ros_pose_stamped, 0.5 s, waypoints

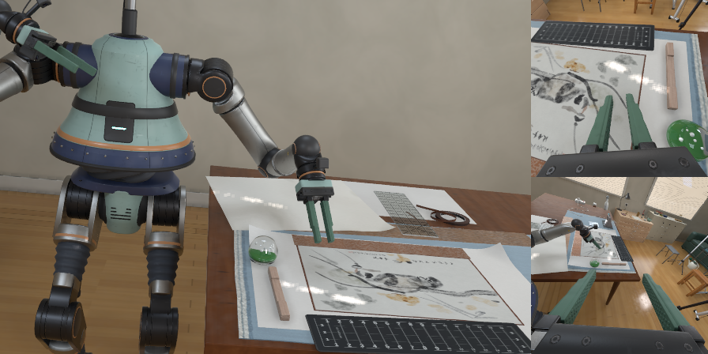R 369 -56 407, 32 87 -38, 94 -25 21, 80. L 420 510 87, 67 20 -72, 28 -96 0, 22. Camera 1787 207 669, -94 10 -31, 7 99 12
right_pose: {position: {x: 0.3687, y: -0.0564, z: 0.4068}, orientation: {x: -0.622, y: -0.550, z: -0.490, w: 0.265}}
right_gripper: {position: 0.0800}
left_pose: {position: {x: 0.4201, y: 0.5103, z: 0.0869}, orientation: {x: -0.917, y: -0.132, z: -0.372, w: 0.054}}
left_gripper: {position: 0.0220}

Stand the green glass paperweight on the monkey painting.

right_pose: {position: {x: 0.3686, y: -0.0565, z: 0.4068}, orientation: {x: -0.622, y: -0.550, z: -0.490, w: 0.265}}
left_pose: {position: {x: 0.3845, y: 0.3768, z: 0.1048}, orientation: {x: -0.923, y: -0.081, z: -0.374, w: 0.035}}
left_gripper: {position: 0.0800}
